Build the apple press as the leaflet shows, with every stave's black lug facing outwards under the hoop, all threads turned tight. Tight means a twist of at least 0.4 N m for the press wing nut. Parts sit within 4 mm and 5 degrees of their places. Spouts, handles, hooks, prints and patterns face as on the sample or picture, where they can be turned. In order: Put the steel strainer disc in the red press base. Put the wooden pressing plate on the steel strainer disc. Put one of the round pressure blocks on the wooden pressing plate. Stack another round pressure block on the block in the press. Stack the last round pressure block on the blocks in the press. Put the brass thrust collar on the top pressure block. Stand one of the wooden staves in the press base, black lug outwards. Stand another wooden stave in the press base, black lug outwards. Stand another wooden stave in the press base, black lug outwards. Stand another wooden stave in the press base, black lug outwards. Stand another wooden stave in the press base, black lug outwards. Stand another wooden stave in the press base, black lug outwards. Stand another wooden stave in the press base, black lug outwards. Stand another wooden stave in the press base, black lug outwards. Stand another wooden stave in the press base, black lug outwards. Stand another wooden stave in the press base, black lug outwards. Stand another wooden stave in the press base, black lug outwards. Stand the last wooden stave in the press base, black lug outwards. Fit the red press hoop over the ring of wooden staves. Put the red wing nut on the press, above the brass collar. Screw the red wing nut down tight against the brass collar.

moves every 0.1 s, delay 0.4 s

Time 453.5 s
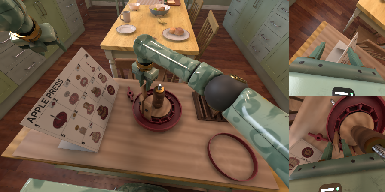C552 R501608352500600501578500438029e550554298 L409566363482582554595500531072e373534278 E507552

R518469502500496500500
R533473504500492500500
R545480506499489500500
R551486508499488500510
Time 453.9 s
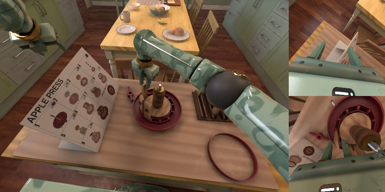C552 R501600352500600501578501438029e551549299 L409566363482582554595500531072e373534278 E507552

R553492508500489500500
R553495507500489500500
R554497507499489500500
R554499508499490500500
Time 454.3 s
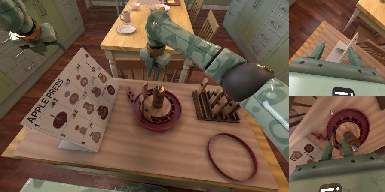C552 R513591353500600501584501446029e561547300 L408566363482582554595500531072e372534278 E507552

R554501508500490499500
R553503508500490499500
R553506508500490500500
R554509508500489500500
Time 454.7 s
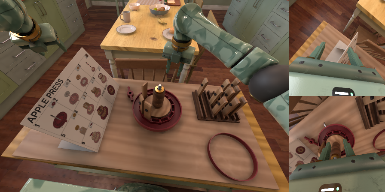C552 R539588357499600500593501463039e580547297 L408566363482582554595500531072e372534278 E507552

R551512507501488500500
R547516506501488499500
R535519504500491499500
R522519503500495499500
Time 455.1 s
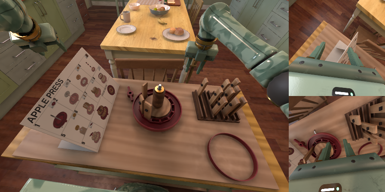C552 R560590360500600500597500475039e587548294 L408566363482582554595500531072e373534278 E507552

R510513502
R503506501
hold
hold
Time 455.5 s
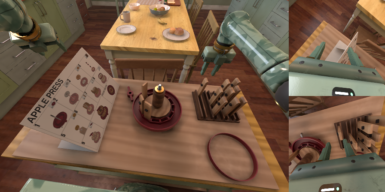C552 R579596363500600499600500491039e591550292 L408566363482582554595500531072e372534278 E507552

hold
hold
R499505499
R499512499501499500500
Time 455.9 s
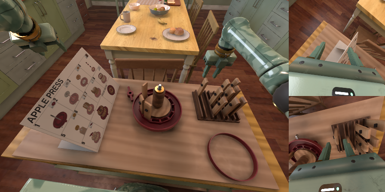C552 R582600363500600500600500493039e591552292 L408566363482582554595500531072e372534278 E507552

R500521500
R501526500
R500523500
R500515500
R500507499
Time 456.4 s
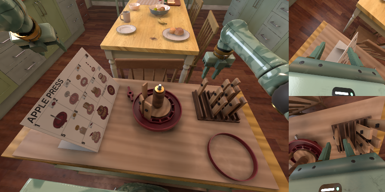C552 R581604363500600500600500494039e590554291 L409566363482582554595500531072e373534278 E507552

hold
hold
R500499500500499499460
hold
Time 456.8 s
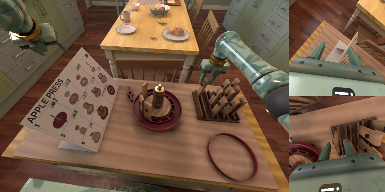C552 R581612363500600500600500494039e589557291 L409566363482582554595500531072e373534278 E507552

R500499500500500500500
hold
R500498499
R500493499
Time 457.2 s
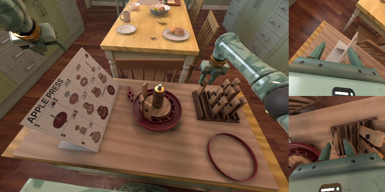C552 R581613363501600500600499495018e589557291 L408566363482582554595500531072e372534278 E507552

R500485499
R500470500
R499458499
R494450498
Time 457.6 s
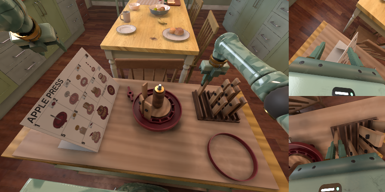C552 R581612363501600500600499494010e589557291 L408566363482582554595500531072e372534278 E507552

R488448496
R480449494500501500500
R472452492
R464456490499501501500
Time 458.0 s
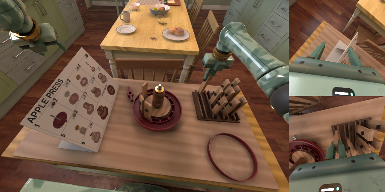C552 R581598363501600501600499494010e591550292 L408566363482582554595500531072e372534278 E507552

R459461489499502501500
R455466488
R453470487499501500500
R450474486499501500500
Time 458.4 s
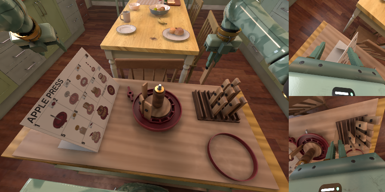C552 R571577361501600501600499493010e591541294 L408566363482582554595500531072e372534278 E507552

R449478486499502501500
R447482485e475485506
R446486485500501501500e471488507
R446491485500501500500e470491505
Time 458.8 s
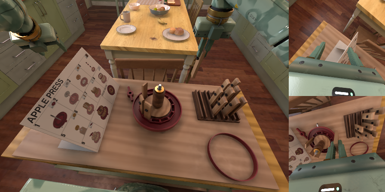C552 R555565357501600501600499491010e587533296 L408566363482582554595500531072e372534278 E507552

R445497485500502500500
R446504485500502501500
R449511485500502501500
R454522487
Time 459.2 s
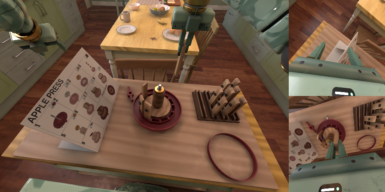C552 R530557350501600500599500489010e573525299 L408566363482582554595500531072e373535278 E507552

R460534489500501500500
R473544493e483533501
R486550496500501501500
R495554498
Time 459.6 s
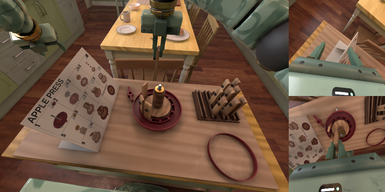C552 R507560344500600500599500486010e559526300 L409566363482582554595500531072e373534278 E507552

R499553499
R500545499
R500533499
R500519499
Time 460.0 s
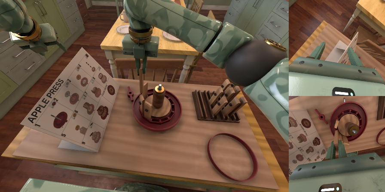C552 R497580342500600500599500485010e555540300 L409566363482582554595500531072e373534278 E507552

R501507500
hold
hold
hold
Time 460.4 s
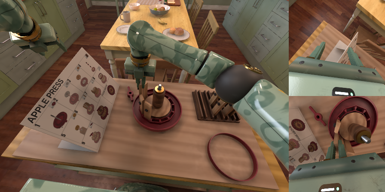C552 R497596342500600500599500485010e555549299 L409566363482582554595500531072e373534278 E507552

R500502500502500499500
R499505500503499499500
R499508499502499499500
R500510499
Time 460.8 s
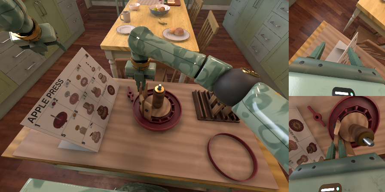C552 R497598342500600500599500485010e555550299 L408566363482582554595500531072e373534278 E507552

R500511499501500500500
R500511499
R501511500
R501509501
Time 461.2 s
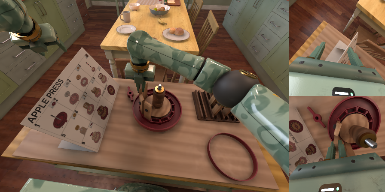C552 R497602342501600503599499486010e555552299 L409566363482582554595500531072e373534278 E507552

R501505501
hold
hold
R500499500501500499519
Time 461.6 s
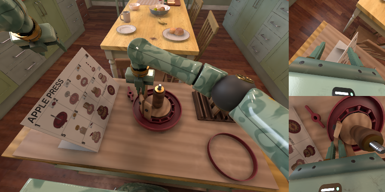C552 R497606342501600503599499486010e555554298 L409566363482582554595500531072e373534278 E507552

hold
hold
hold
R500499500
R500494500
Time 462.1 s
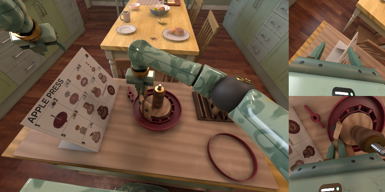C552 R497607342501600503599499486019e554555298 L409566363482582554595500531072e373534278 E507552

R500486499
R501473499
R503463500
R513461505e509480504
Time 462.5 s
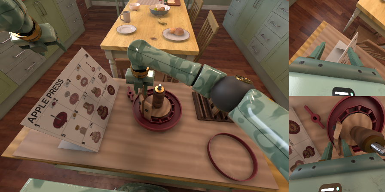C552 R497607342502600503599499486029e554554298 L409566363482582554595500531072e373534278 E507552

R525464511499499500500
R538472515
R546480516499499501510
R550488515
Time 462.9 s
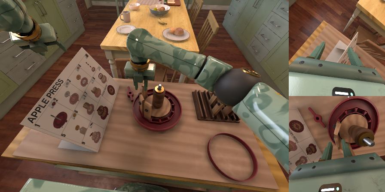C552 R497596342502600504599499486029e555549299 L409566363482582554595500531072e373534278 E507552

R552492514500499500500
R553496511
R554498509499499500500e531504493
R553501507499499500500e530507491
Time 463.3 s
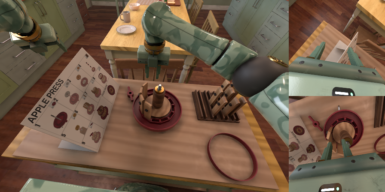C552 R514584349500600502599500487039e569542300 L409566363482582554595500531072e373534278 E507552

R555503505e531506490
R555505502500499500500e532506487
R553505499e530507486
R554507496500499499500
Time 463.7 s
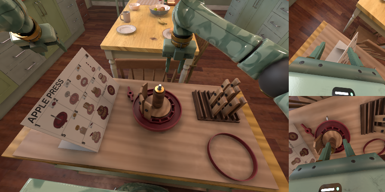C552 R534582353500600502599500488039e579543298 L409566363482582554595500531072e373534278 E507552

R553510494499499499500
R552512493499499500500
R550514491
R548518489500499500500
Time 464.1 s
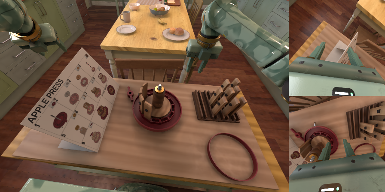C552 R560584354500600502599500490039e596546290 L408566363482582554595500531072e372535278 E507552

R544521489
R531523491
R516521495e504515492
R506514498
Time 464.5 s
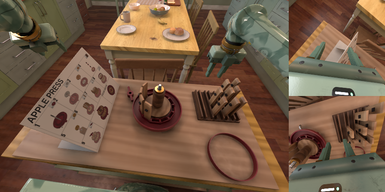C552 R582590350500600501600500491039e607550282 L408566363482582554595500531072e372534278 E507552

R501506499
R500501499
hold
hold
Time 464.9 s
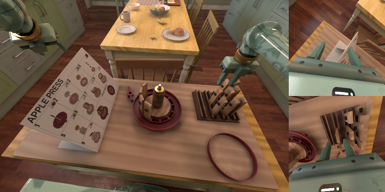C552 R594599347500600500600500492039e610556277 L408566363482582554595500531072e372534278 E507552

hold
R500505500
R500512499500499500500
R500521499
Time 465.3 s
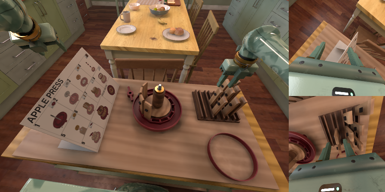C552 R594600347500600500600500492039e611556277 L408566363482582554595500531072e372534278 E507552

R500526499500500499500
R500524499500500499500
R500516499
hold
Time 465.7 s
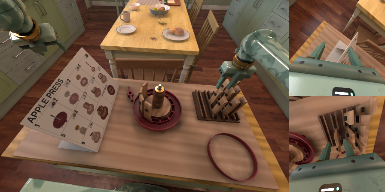C552 R594604347500600500600500493039e610557277 L408566363482582554595500531072e372534278 E507552

R500502499
hold
R500500500500500500460
R500499500
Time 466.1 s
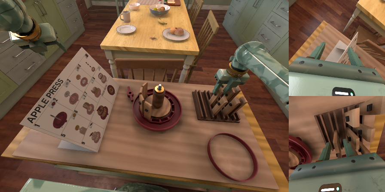C552 R594613347501600500600499493039e609562276 L408566363482582554595500531072e372534278 E507552

hold
hold
hold
hold
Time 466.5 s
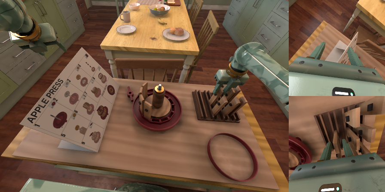C552 R594613347501600500600499493011e609562276 L408566363482582554595500531072e372534278 E507552

R500496499
R500490499
R500479500
R500466500
R493457501500503500500
R481456502500508500500
